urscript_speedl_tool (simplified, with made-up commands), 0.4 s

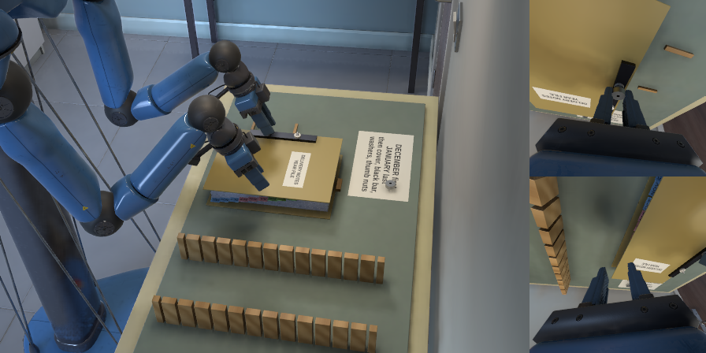R -74 1056 1140, 41 91 12, -28 0 96, 36. L -56 1112 1389, 40 91 -5, 12 0 99, 22. Base. Camera 1214, -4 68 73, 100 6 0

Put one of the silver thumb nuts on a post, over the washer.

right: speedl(in_tool([0.000, 0.000, 0.000, 0.00, 0.00, 0.00]), a=5)
right: rq_move(157)
left: speedl(in_tool([0.000, 0.001, 0.002, 0.00, 0.00, 0.00]), a=5)
left: rq_move(169)
set_base([0.000, 0.000, 0.000])
